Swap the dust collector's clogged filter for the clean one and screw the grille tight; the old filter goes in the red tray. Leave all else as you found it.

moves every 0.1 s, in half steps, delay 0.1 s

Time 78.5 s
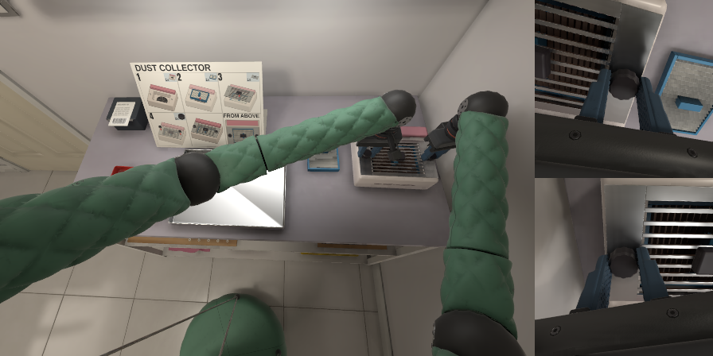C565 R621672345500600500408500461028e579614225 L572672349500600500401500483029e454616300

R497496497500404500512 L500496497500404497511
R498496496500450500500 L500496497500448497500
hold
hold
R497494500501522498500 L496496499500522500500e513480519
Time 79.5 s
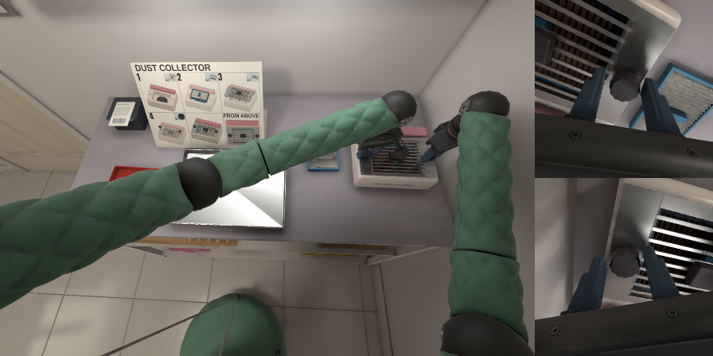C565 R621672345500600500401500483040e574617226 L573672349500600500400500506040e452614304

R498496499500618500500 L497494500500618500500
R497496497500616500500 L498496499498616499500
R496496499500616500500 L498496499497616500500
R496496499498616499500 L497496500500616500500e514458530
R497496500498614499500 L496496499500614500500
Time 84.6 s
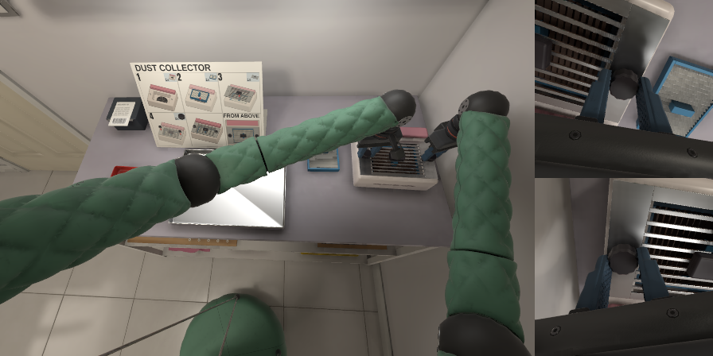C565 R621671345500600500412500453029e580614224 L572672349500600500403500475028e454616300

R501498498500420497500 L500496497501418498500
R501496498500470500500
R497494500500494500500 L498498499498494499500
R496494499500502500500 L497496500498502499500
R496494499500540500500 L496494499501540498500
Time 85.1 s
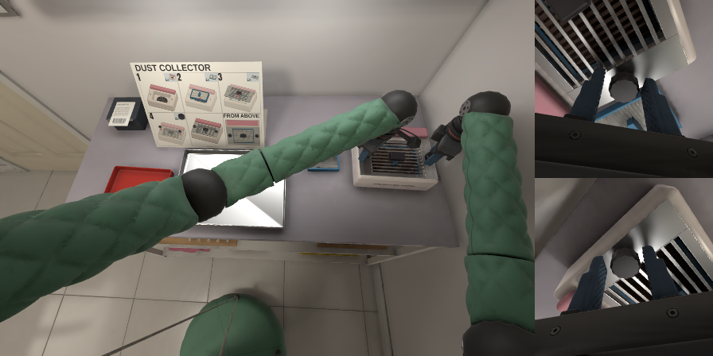C565 R621671345500600500443500418040e583612223 L573672349500600500425499433040e456619295

R497494500501588498500 L497494497501588498500e502468538
R496496499500614500500 L497496500500612500500
R496498499500620500500 L496496502500620500500
R496498499500620500500 L497498500500620500500
R496496499500620500500 L497496500500620500500e506458539
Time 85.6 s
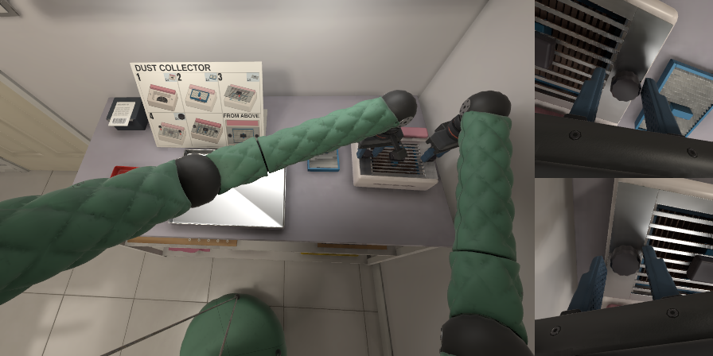C565 R621671345500600500400500493040e574618226 L572672349500600501401500516040e452613305

R498496499498616499500 L497494497500616500500
R498496499498618499500 L497494500500618500500
R496496499500618500500 L498496499497618500500
R496496499501614498500 L497496500499614502500
R497496500498612499500 L496494499500612500500
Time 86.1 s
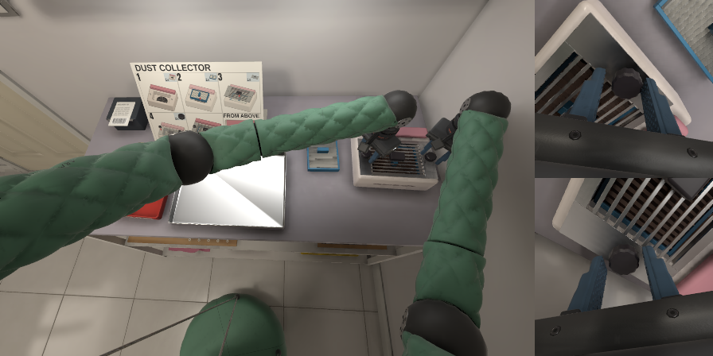C565 R621671345499600500449499586040e562622231 L572672349500600500469500595040e450605314

R498496499498614499500 L497494497498614499500e515462523
R496496499498612499500 L497496500500612500500
R496496499500612500500 L497496500500612500500
R496494499501612498500e471488541 L497496497500612500500
R497496497500612497500 L497496497500612500500
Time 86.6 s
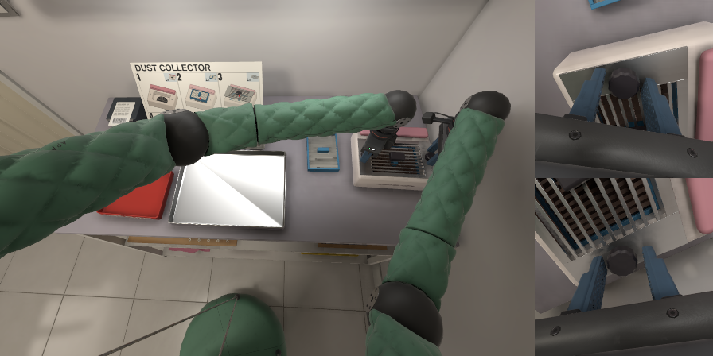C565 R621671345499600500550500586040e550624239 L572672349500600500568500573040e449597321

R498496499498614499500 L498494499500614500500
R497494500500612500500 L498494499500614500500
R497494500498612499500 L497496500500612500500e521470509
R497496500498612499500 L496496499500612500500
R497494500500598497460 L497496500498598499460
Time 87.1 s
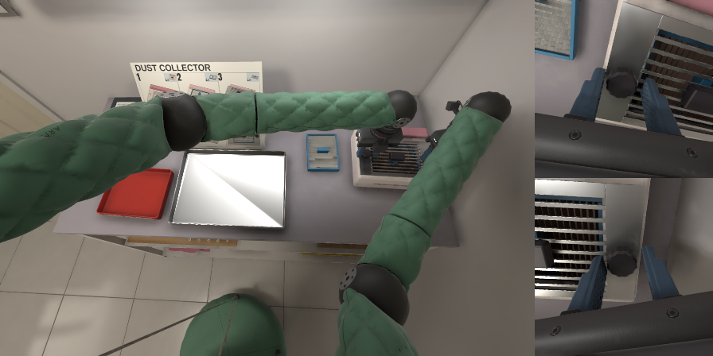C565 R621671345499600500600501497040e538622248 L572672349500600501597500475040e449590326

R497494500500556497500 L498496499498556499500
L497496497
R498494499500502500500 L498496496500502500500
R498494499
hold
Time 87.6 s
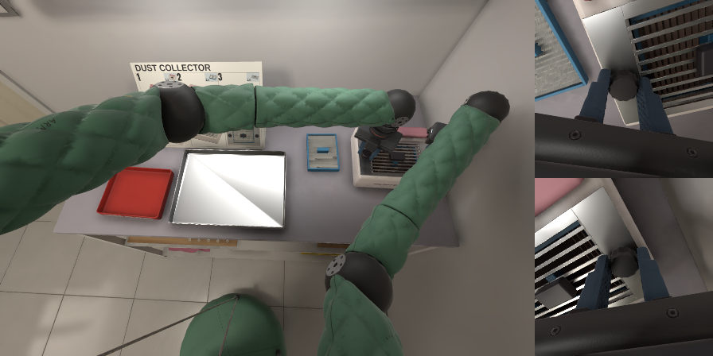C565 R621671345500600500593500462029e535621250 L572672349500600500582500442029e449589327

R498494499501484498500 L498496496500486500500
R498494499501442498500e543490492 L498496496500442500500
R498494499500406500500 L498496496500404500500
R498494499500390500500 L499496494500388500500
R498494499501388498500 L499496494500386500500e520520475
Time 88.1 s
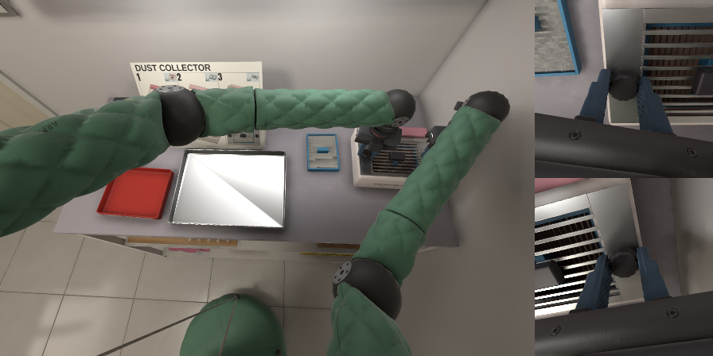C565 R621671345500600500599500511029e542623244 L572672349500600500599500488029e449593325

R498494499501388498500 L500496497500386500500
R498494499500388500500 L500496497498386499500
R498494499500386500500 L500496497498386499500
R498494499501384498500e560480485 L500496497500384500500
R498494499501386498500 L500496497498384499500
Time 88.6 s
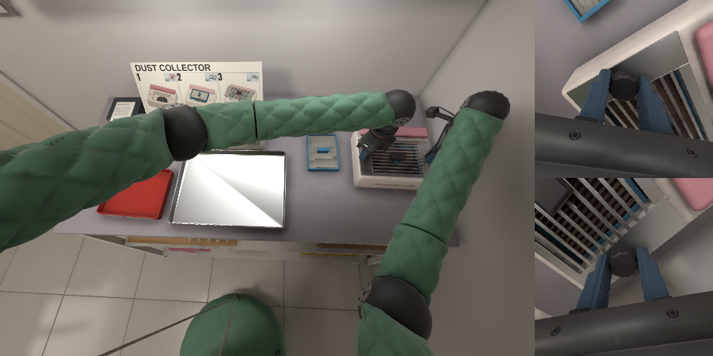C565 R621671345500600500539500592029e554624236 L572672349500600500559500580029e449600320

R498494499501386498500 L500496497500382497500
R498494499501386498500 L500496497500384500500e527518471
R498494499501386498500 L500496497498384499500
R498494499500384500500 L501496498500382497500
R498494499500382500500 L501496498501380498500
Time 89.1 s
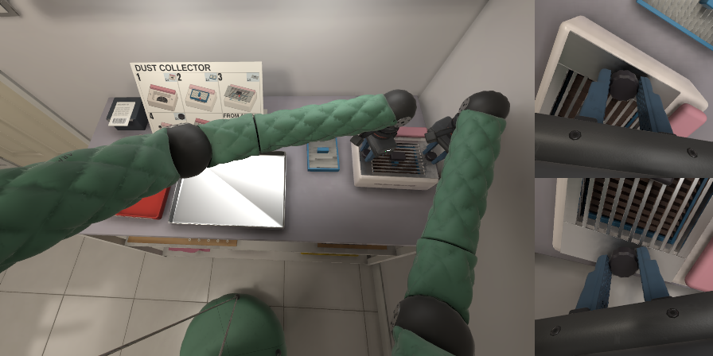C565 R621671345500600500438500578029e566621229 L572672349500600500458500591029e450607313

R497494500501380498500 L501496498501378498500e531516463
R496494499500380500500 L500496497501378498500
R496494499500380500500 L500496497500378497500
R496494499500382500500 L500496497500380497500
R496494499500384500500 L500496497498382499500e536510463
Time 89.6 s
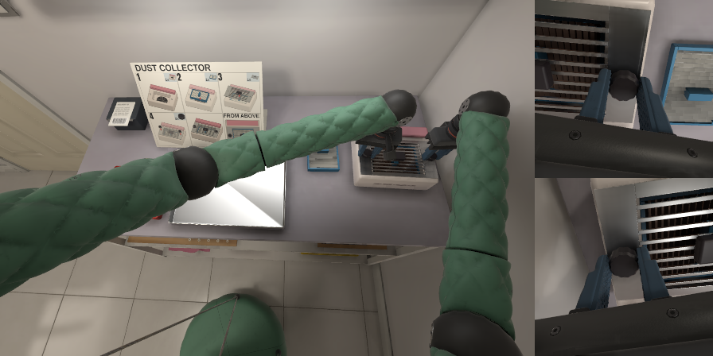C565 R621671345500600500403500478029e578616224 L572672349500600500400500501029e453615302

R496494499500382500500 L500496497498380499500
R496494499500412500500 L498496496501410498500
R497494497500462500500 L498496496501458498500
hold
R496494499500500500500
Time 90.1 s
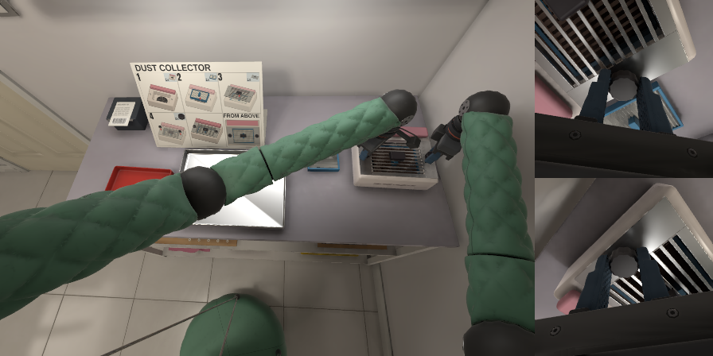C565 R621671345500600500443500418029e584612222 L572672349500600500425500433029e456619296

R496494499500500500511 L497496497498500499511
hold
hold
hold
hold
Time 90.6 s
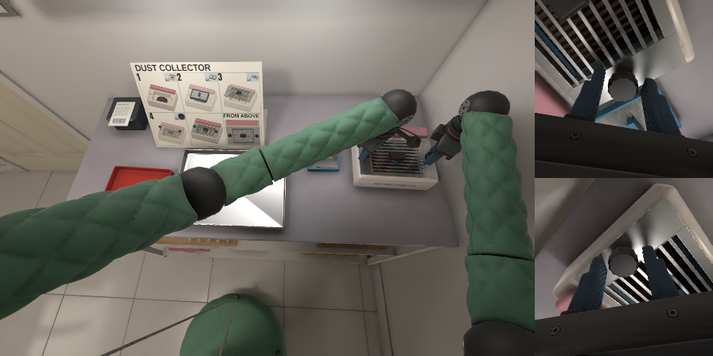C565 R621671345500600500443500418040e584612222 L572671349500600500425500433040e456619296

R497498500500532500500 L498498499501530498500
R498498499500580500500 L498496499501578498500
R497496497500608500500 L496496502500608500500e503460544
R496494499500618500500 L496494502500618500500
R496496499498618499500 L496494499500618500500
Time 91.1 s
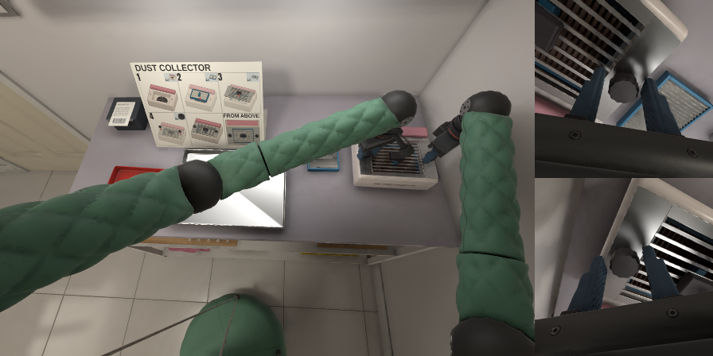C565 R621671345500600500406500466040e577616224 L573672349500600500401500488040e453614304

R496498499498618499500 L496496499500618500500
R498496499500620500500 L497496500500620500500e511458537
R498498499501620498500 L497496500500620500500
R497496497498618499500 L498494499500618500500
R496496499498616499500 L498496499499616502500
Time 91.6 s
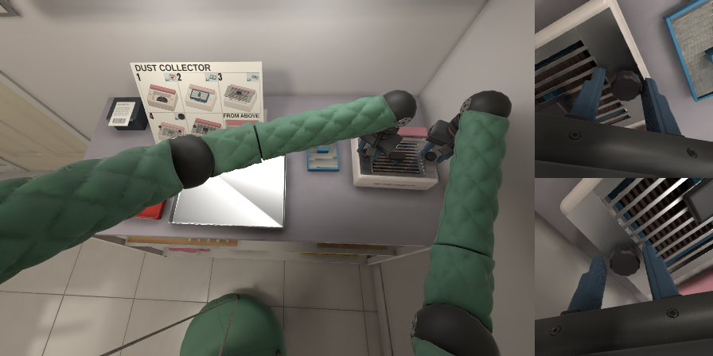C565 R621671345500600500428500570040e565621230 L572672349500600501446500584040e450607313

R497494500501614498500 L498494499499614502500
R497496500501614498500 L497496497498614499500e516464521
R497496497498612499500 L496496499498612499500
R496496499498612499500 L497496500500612500500
R496496499500614500500 L498494499500614500500
